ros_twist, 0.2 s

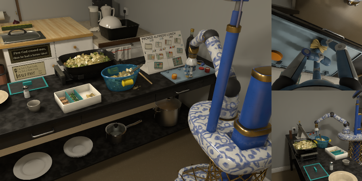R 622 -74 853, -1 0 -100, -12 99 0, 30, tips 0 28 102, 19 11 147, -17 10 147. Base. Camera -919 821 1690, 83 -25 -50, -27 -96 2

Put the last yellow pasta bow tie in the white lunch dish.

twist: {linear: {x: 0.000, y: 0.000, z: 0.000}, angular: {x: 0.00, y: 0.00, z: 0.00}}
gripper: {position: 0.030}
thumb: {thumb_x: 0.000, thumb_y: 0.000, thumb_z: 0.000}
index: {index_x: -0.009, index_y: -0.008, index_z: -0.001}
middle: {middle_x: -0.008, middle_y: 0.008, middle_z: -0.003}
cmd_vel: {linear: {x: 0.000, y: 0.000}, angular: {z: 0.00}}
